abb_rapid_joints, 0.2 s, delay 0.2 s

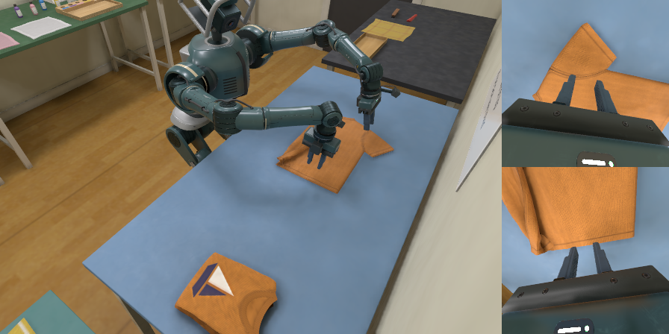R joints 103 24 -102 68 -74 92 -47, 554 -149 876, -8 0 -100, 100 -1 -8, 29. L joints 109 18 -115 59 -72 74 -143, 634 148 890, 21 0 -98, 0 -100 0, 37. Torso joints 251. Base. Camera 823 -934 1643, -40 59 -70, 83 56 0
T_ROB_R: MoveAbsJ [102.9,23.8,-101.8,67.5,-73.7,91.9,-47.2], vmax, fine, tool0;
T_ROB_R: g_MoveTo 28.9;
T_ROB_L: MoveAbsJ [109.1,18.1,-114.9,59.2,-72.2,74.2,-142.9], vmax, fine, tool0;
T_ROB_L: g_MoveTo 36.7;
Set_torso [250.5];
Set_base [0.0,0.0,0.0];

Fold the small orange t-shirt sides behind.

T_ROB_R: MoveAbsJ [100.8,18.6,-101.9,55.5,-75.8,90.7,-53.7], vmax, fine, tool0;
T_ROB_L: MoveAbsJ [105.5,14.4,-114.7,51.1,-74.4,70.3,-146.0], vmax, fine, tool0;
Set_base [-0.1,0.1,0.0];
